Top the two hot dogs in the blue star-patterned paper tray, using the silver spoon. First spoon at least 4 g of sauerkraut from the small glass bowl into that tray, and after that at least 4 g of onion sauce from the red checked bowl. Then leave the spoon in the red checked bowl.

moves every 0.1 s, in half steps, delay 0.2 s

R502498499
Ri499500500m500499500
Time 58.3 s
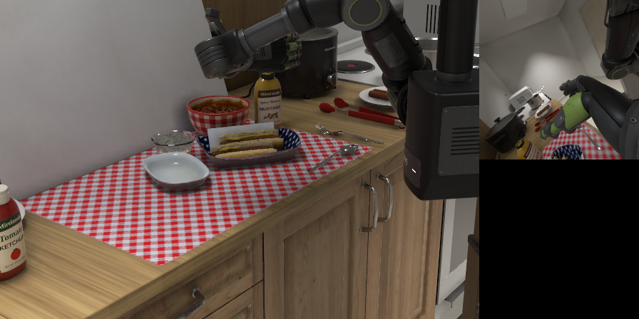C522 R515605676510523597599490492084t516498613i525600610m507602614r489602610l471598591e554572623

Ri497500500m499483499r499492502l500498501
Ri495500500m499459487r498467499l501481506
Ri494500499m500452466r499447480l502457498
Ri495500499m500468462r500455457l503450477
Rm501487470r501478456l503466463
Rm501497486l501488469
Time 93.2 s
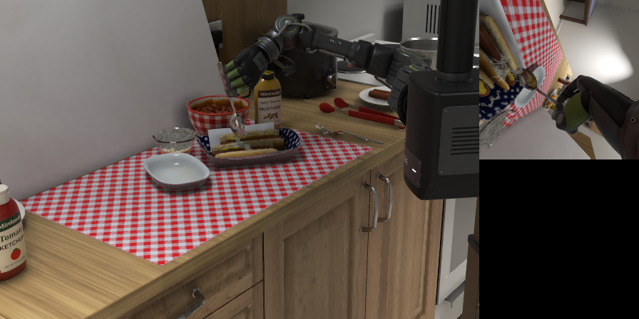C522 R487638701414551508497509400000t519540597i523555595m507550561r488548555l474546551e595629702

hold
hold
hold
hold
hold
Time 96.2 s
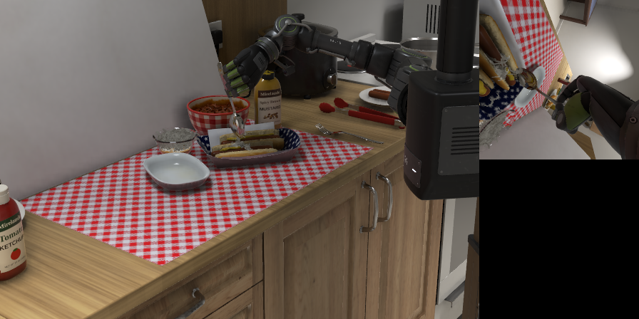C522 R487638701414551508497509400000t519540597i523555595m507550561r488548555l474546551e595629702

hold
hold
hold
hold
hold
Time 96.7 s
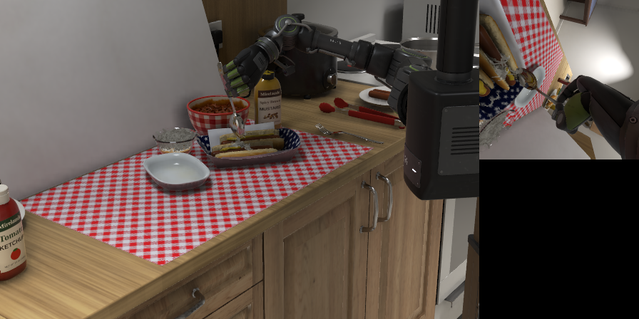C522 R487638701414551508497509400000t519540597i523555595m507550561r488548555l474546551e595629702

hold
hold
hold
hold
hold
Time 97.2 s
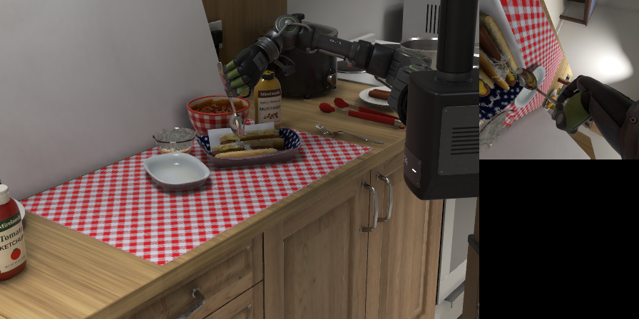C522 R487638701414551508497509400000t519540597i523555595m507550561r488548555l474546551e595629702

hold
hold
hold
hold
hold
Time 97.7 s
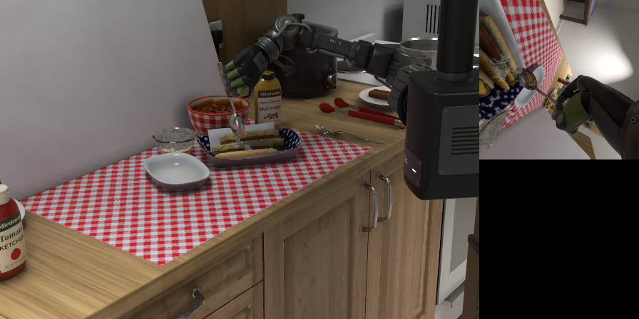C522 R487638701414551508497509400000t519540597i523555595m507550561r488548555l474546551e595629702

hold
hold
hold
hold
hold
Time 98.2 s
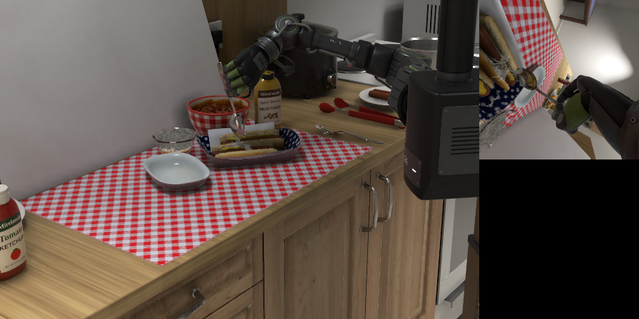C522 R487638701414551508497509400000t519540597i523555595m507550561r488548555l474546551e595629702

hold
hold
hold
hold
hold
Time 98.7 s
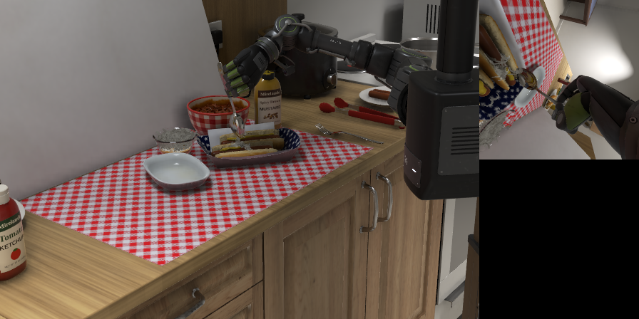C522 R487638701414551508497509400000t519540597i523555595m507550561r488548555l474546551e595629702

hold
hold
hold
hold
hold
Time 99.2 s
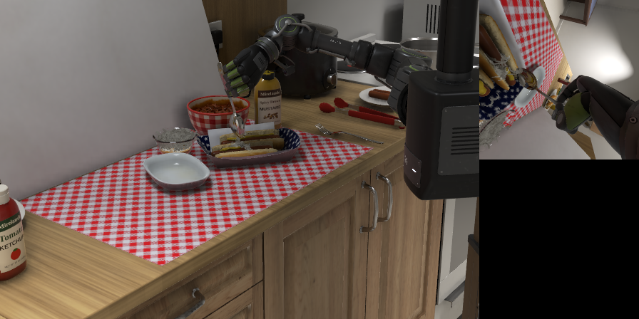C522 R487638701414551508497509400000t519540597i523555595m507550561r488548555l474546551e595629702

hold
hold
hold
hold
hold
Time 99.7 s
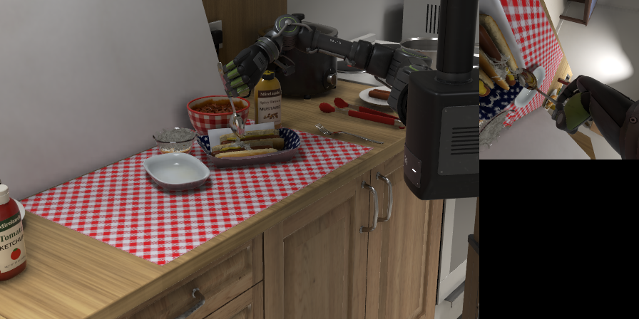C522 R487638701414551508497509400000t519540597i523555595m507550561r488548555l474546551e595629702

hold
hold
hold
hold
hold
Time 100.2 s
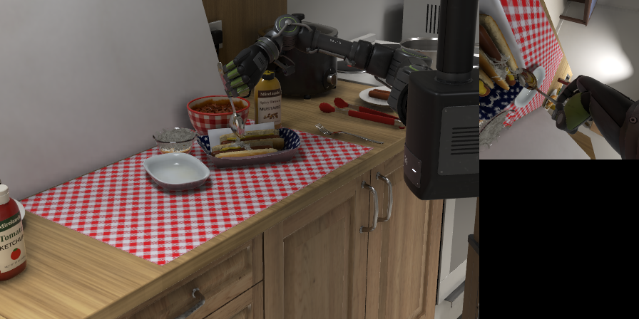C522 R487638701414551508497509400000t519540597i523555595m507550561r488548555l474546551e595629702

hold
hold
hold
hold
hold
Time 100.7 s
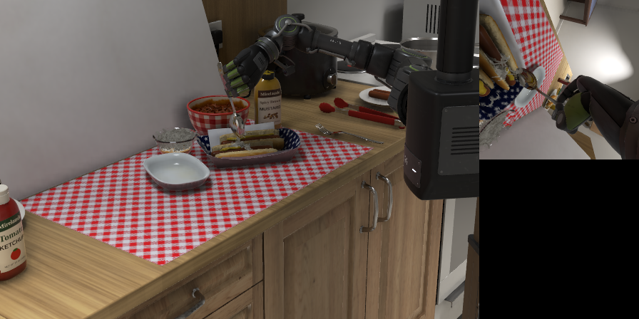C522 R487638701414551508497509400000t519540597i523555595m507550561r488548555l474546551e595629702

hold
hold
hold
hold
hold
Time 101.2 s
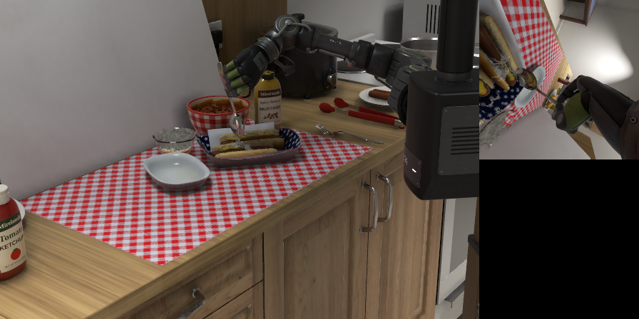C522 R487638701414551508497509400000t519540597i523555595m507550561r488548555l474546551e595629702

hold
hold
hold
hold
hold
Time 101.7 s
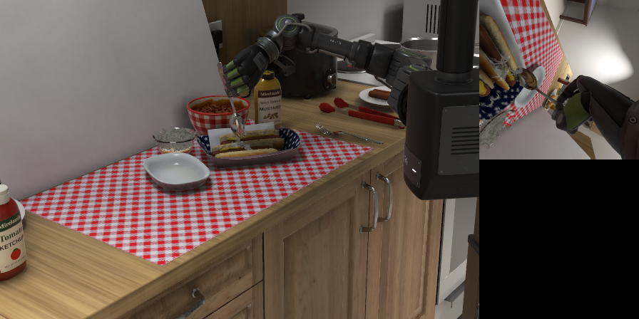C522 R487638701414551508497509400000t519540597i523555595m507550561r488548555l474546551e595629702

hold
hold
hold
hold
hold
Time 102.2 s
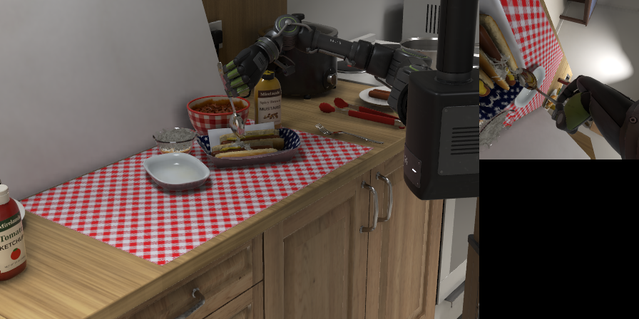C522 R487638701414551508497509400000t519540597i523555595m507550561r488548555l474546551e595629702

hold
hold
hold
hold
hold
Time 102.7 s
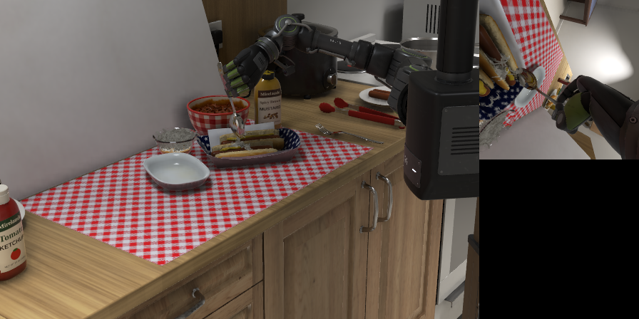C522 R487638701414551508497509400000t519540597i523555595m507550561r488548555l474546551e595629702

hold
hold
hold
hold
hold
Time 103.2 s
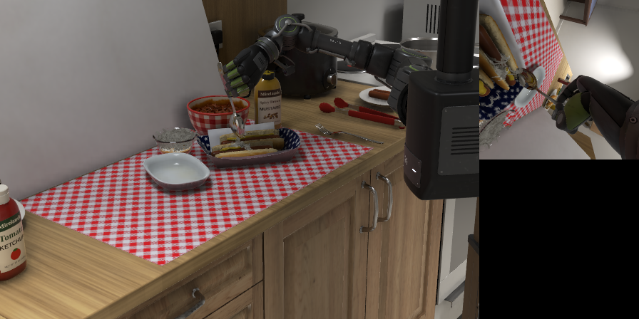C522 R487638701414551508497509400000t519540597i523555595m507550561r488548555l474546551e595629702

hold
hold
hold
hold
hold
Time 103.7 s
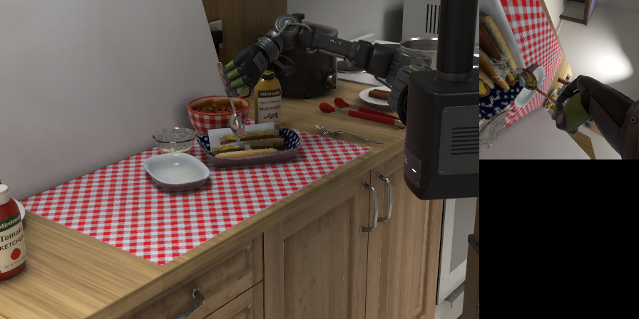C522 R487638701414551508497509400000t519540597i523555595m507550561r488548555l474546551e595629702

hold
hold
hold
hold
hold
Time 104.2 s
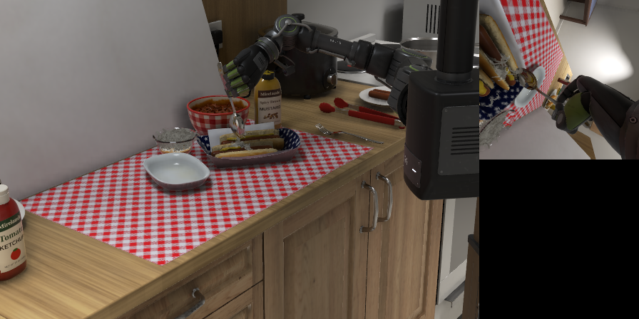C522 R487638701414551508497509400000t519540597i523555595m507550561r488548555l474546551e595629702

hold
hold
hold
hold
hold
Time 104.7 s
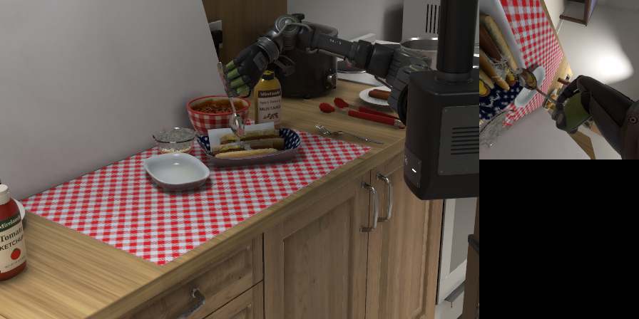C522 R487638701414551508497509400000t519540597i523555595m507550561r488548555l474546551e595629702

Rt502517489
hold
R499498498
R473488508503498498500
R438474521508494497500
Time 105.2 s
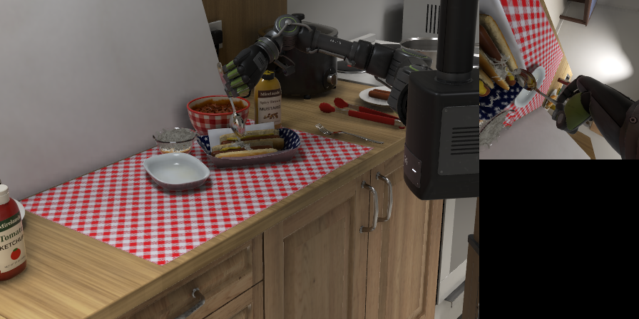C522 R487638701414551508497509400000t518540597i523555595m507550561r488548555l474546551e595629702

R410468531509494498500
R403474535510496500500
R410484537508498504500
R423492537506500508500
R428502538506502511500
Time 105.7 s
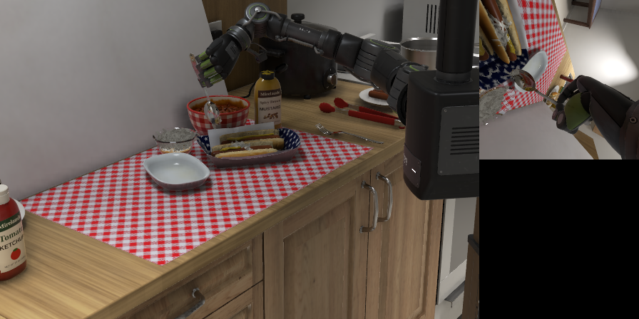C522 R469633708415552507501515401000t518540597i523555595m507550561r488548555l474546551e576623702

R433508537507502515500
R448518530508502517500
R469528519509502518500
R490536510508502517500
R505538504507502512500
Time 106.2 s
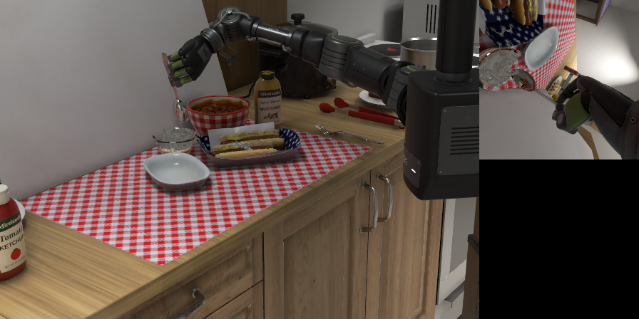C522 R452635717410542509499519402000t518541597i523555595m507550561r488548555l474546551e555618695

R509536498
R506530495
R502526496
R500526497503498500500
R500526497504498499500
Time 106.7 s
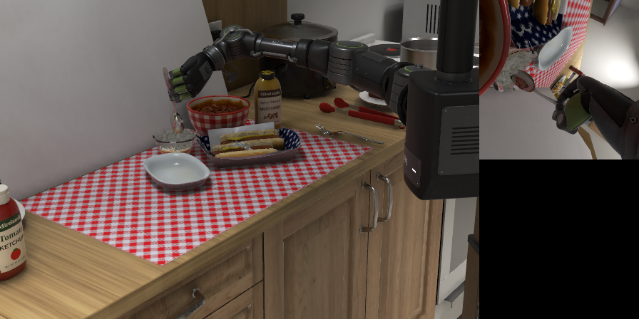C522 R452644717407535511497523403000t518541597i523555595m507550561r488548555l474546551e559622697

R501522494506500498500
R498520491509500495500
R497520490512500493500
R494518482519498488500
R490514477526498485500
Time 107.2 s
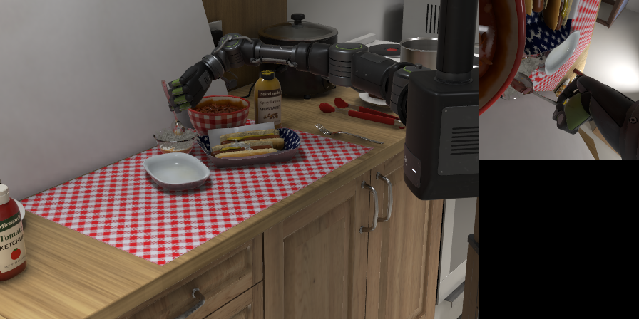C522 R452650716408536512498528404000t517541596i523555595m507550561r488548555l474546551e559623697

R488510471532498483500
R488510469535498483500
R488512469535498483500
R488514471535498483500
R490518475535498483500
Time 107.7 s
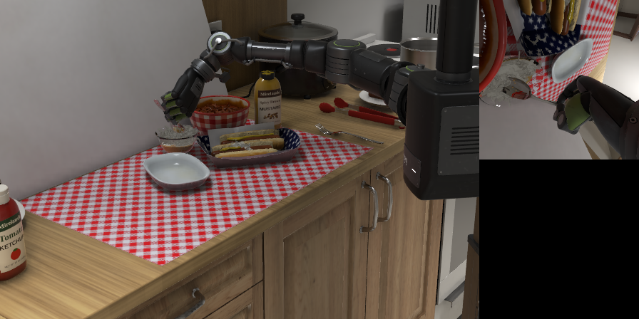C522 R449654711413544521505551414000t517541596i523555595m507550561r488548555l474546551e558621697

R492518476535498483500
R493518478534498481500
R494520479534498481500
R495518481535498483500
R495518481535498483500
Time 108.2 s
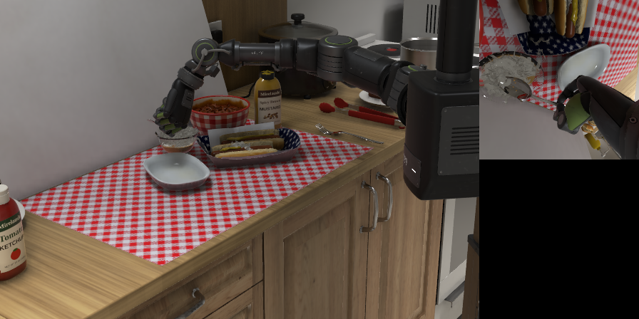C522 R447660706420549534517573434000t517541596i523555595m507550561r488548555l474546551e552618694

R497516482534498481500e472496476
R498514484534500481500e468500474
R499512486534500481500
R500510487533498484500
R499508488532498486500t506516489i504484485
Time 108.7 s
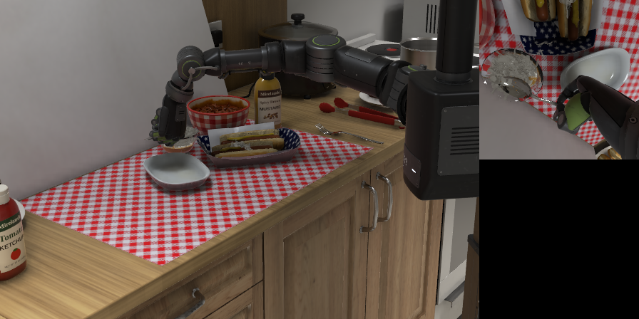C522 R445664702427549548530586458000t517541596i523555595m507550561r488548555l474546551e545616688

R499506488532498483500
R499502488532498483500
R501500489531498484500
R503496490531498484500
R501492492533500484500
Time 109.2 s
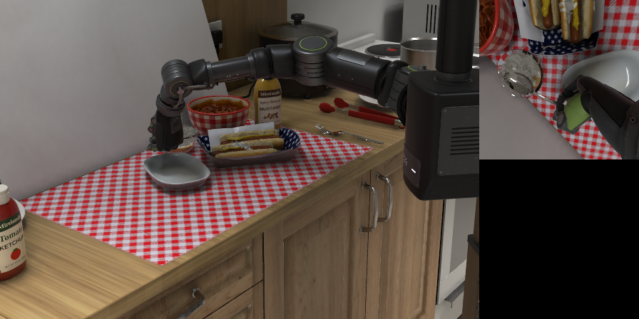C522 R445666700433544559544589484000t518541596i523555595m507550561r488548555l474546551e538615680

R501486492533498484500
R501482492532498483500
R502482493521500488500
hold
R504496499503500500500
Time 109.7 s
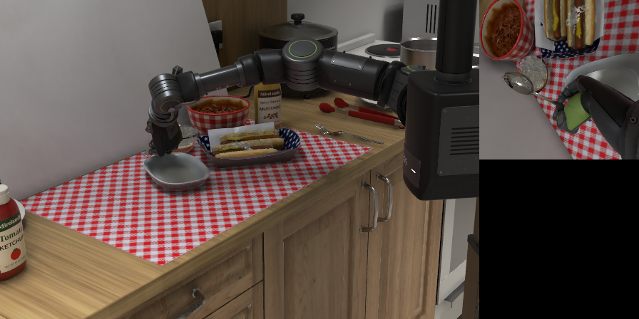C522 R444664699437536569556582509000t518541596i523554595m507550561r488548555l474546551e531615671

hold
R502498499
R500496497
hold
hold
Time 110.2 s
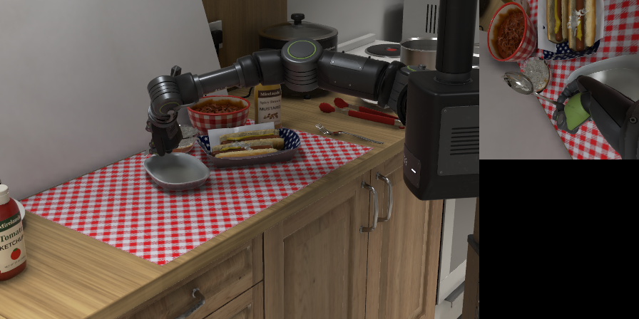C522 R445663699438534570557582510000t518541596i523554595m507550561r488548555l474546551e531615670

hold
hold
hold
hold
hold
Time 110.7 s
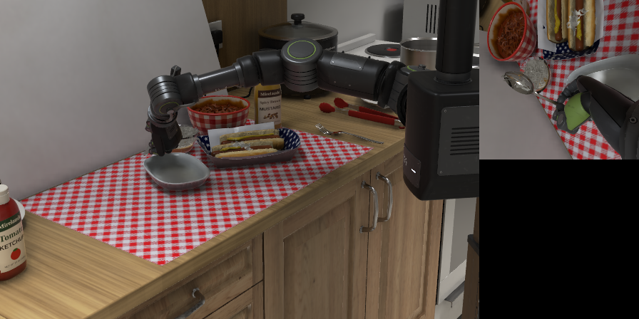C522 R445663699438534570557582510000t518541596i523554595m507550561r488548555l474546551e530615670

hold
hold
hold
hold
hold
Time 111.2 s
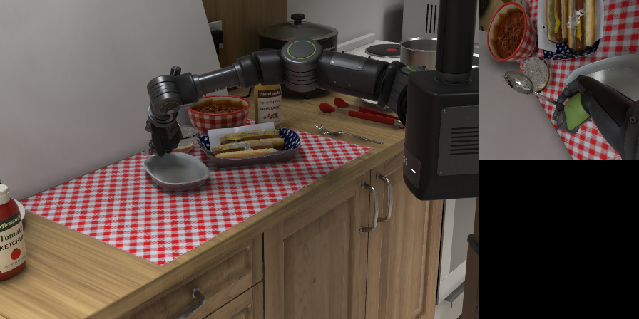C522 R445663699438534570557582510000t518541596i523554595m507550561r488548555l474546551e530615670

hold
hold
hold
hold
hold
